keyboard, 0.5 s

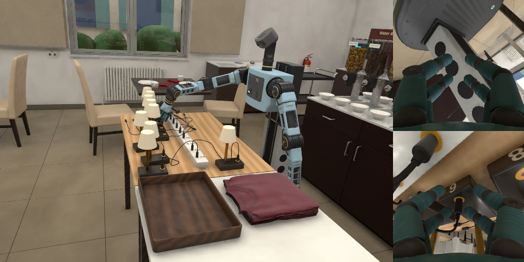R -188 614 1771, -32 93 16, -33 5 -94, 40, tips 18 -27 131, 19 29 131, -19 17 127, -19 -18 127. L 583 992 1542, -12 63 76, -78 -53 32, 17, tips 19 17 131, 19 -17 131, -19 -16 131, -19 17 131. Base. Camera 1465, 2 36 93, 100 -7 0

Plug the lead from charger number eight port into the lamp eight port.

R> d17 r61 s4 k1 l1 x2 index 0 -1 0 middle 0 4 1 ring 0 -6 3
